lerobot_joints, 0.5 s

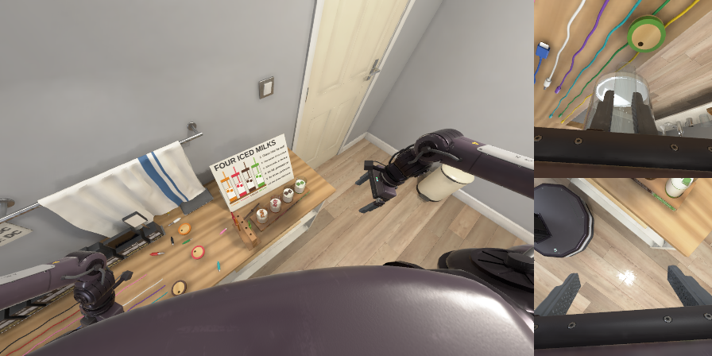R joints 45 89 -65 103 -62 8 33, 386 -416 303, 9 24 -97, 94 -34 0, 110. L joints 59 72 -121 90 -62 -16 82, 153 508 130, -46 27 -85, -51 -86 0, 22. Torso joints 943. Base. Camera 123 -9 883, 57 -11 -82, -18 -98 0
{"right_j1.pos": 44.6, "right_j2.pos": 89.2, "right_j3.pos": -64.6, "right_j4.pos": 102.6, "right_j5.pos": -62.4, "right_j6.pos": 8.1, "right_j7.pos": 32.8, "right_grip.pos": 100, "left_j1.pos": 59.3, "left_j2.pos": 72.0, "left_j3.pos": -121.1, "left_j4.pos": 90.2, "left_j5.pos": -61.9, "left_j6.pos": -16.1, "left_j7.pos": 82.3, "left_grip.pos": 20, "t1.pos": 942.6, "forward.pos": 0.0, "left.pos": 0.0, "turn_left.pos": 0.0}

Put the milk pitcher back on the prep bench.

{"right_j1.pos": 44.5, "right_j2.pos": 89.0, "right_j3.pos": -64.6, "right_j4.pos": 101.8, "right_j5.pos": -62.4, "right_j6.pos": 8.4, "right_j7.pos": 32.2, "right_grip.pos": 100, "left_j1.pos": 59.4, "left_j2.pos": 71.6, "left_j3.pos": -121.0, "left_j4.pos": 90.4, "left_j5.pos": -62.7, "left_j6.pos": -16.3, "left_j7.pos": 83.0, "left_grip.pos": 0, "t1.pos": 942.7, "forward.pos": -18.9, "left.pos": 44.5, "turn_left.pos": -0.3}
